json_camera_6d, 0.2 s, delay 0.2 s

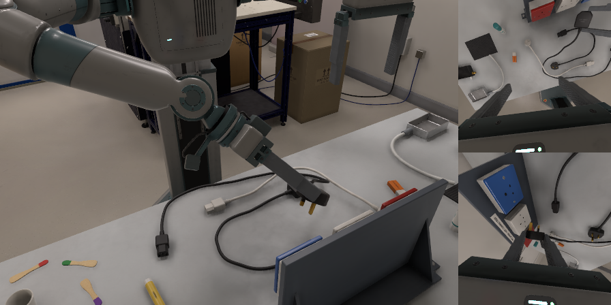R 138 64 607, 78 59 22, -14 -18 97, 47. L 286 -170 716, 3 82 57, -95 21 -25, 128. Camera 584, -3 -82 -57
{"right": {"position": [0.138, 0.064, 0.607], "rotation": [-0.611, 0.790, 0.054, -0.141, -0.176, 0.974], "gripper": 0.047}, "left": {"position": [0.286, -0.170, 0.716], "rotation": [0.322, 0.532, -0.783, -0.946, 0.209, -0.247], "gripper": 0.128}}

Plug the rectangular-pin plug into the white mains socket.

{"right": {"position": [0.145, 0.075, 0.611], "rotation": [-0.059, 0.939, -0.339, -0.186, 0.323, 0.928], "gripper": 0.037}, "left": {"position": [0.285, -0.170, 0.716], "rotation": [0.322, 0.531, -0.784, -0.946, 0.210, -0.246], "gripper": 0.128}}
